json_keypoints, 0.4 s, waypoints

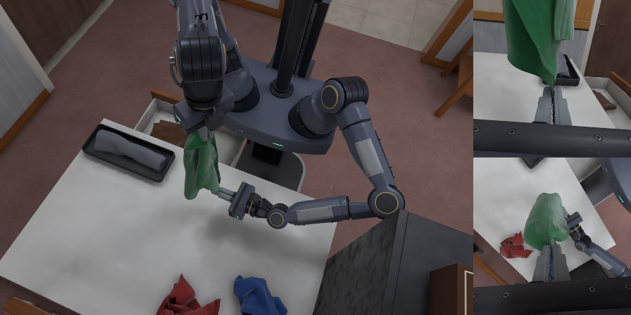R 451 -78 1317, 0 0 -100, -85 53 0, 3. L 409 -78 904, -6 -99 -10, -100 6 0, 2. Base. Camera 800 98 1940, -45 -13 -88, -36 93 5
{"right": {"points": [451.0, -78.4, 1436.8, 460.2, -84.1, 1316.7, 441.1, -72.1, 1316.8]}, "left": {"points": [415.7, 41.0, 916.4, 397.9, -77.6, 904.2, 419.8, -78.8, 904.2]}, "base": [0.0, 0.0, 0.000]}

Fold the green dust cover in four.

{"right": {"points": [466.4, -78.2, 1435.3, 461.4, -88.9, 1315.5, 445.5, -76.9, 1316.7]}, "left": {"points": [429.7, 39.5, 909.9, 399.4, -77.0, 905.1, 419.3, -80.5, 906.8]}, "base": [-0.1, 0.0, 0.000]}
